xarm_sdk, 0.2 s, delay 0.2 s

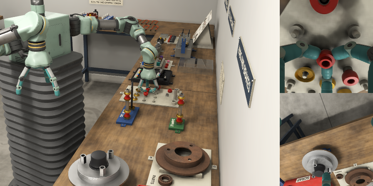R 383 -368 284, 0 0 -100, 55 84 0, 142, tips 0 -82 147, 71 41 147, -71 41 147. L 453 380 6, 0 0 -100, 100 3 0, 19, tips 0 17 131, 16 -9 131, -15 -8 131. Base. Camera 1246 -1190 776, -43 81 -40, 87 49 3
right.set_servo_cartesian([382.6, -368.2, 283.9, 179.9, 0.2, 147.0])
right.set_gripper_position(850)
right.move_thumb(0.0, -81.8, 146.7)
right.move_index(70.7, 40.8, 146.7)
right.move_middle(-70.7, 40.8, 146.7)
left.set_servo_cartesian([452.5, 380.4, 6.2, 180.0, 0.1, 91.9])
left.set_gripper_position(114)
left.move_thumb(0.0, 17.3, 131.0)
left.move_index(15.8, -8.9, 131.4)
left.move_middle(-15.4, -7.7, 130.7)
base.move(0.0, 0.0, 0.0)

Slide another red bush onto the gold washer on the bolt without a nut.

right.set_servo_cartesian([382.8, -368.2, 283.9, 179.9, 0.2, 147.0])
left.set_servo_cartesian([454.4, 369.6, 48.1, 180.0, 0.1, 91.9])
left.set_gripper_position(25)
left.move_thumb(0.0, 6.6, 124.0)
left.move_index(-1.6, 0.8, 118.5)
left.move_middle(0.6, 0.3, 119.7)
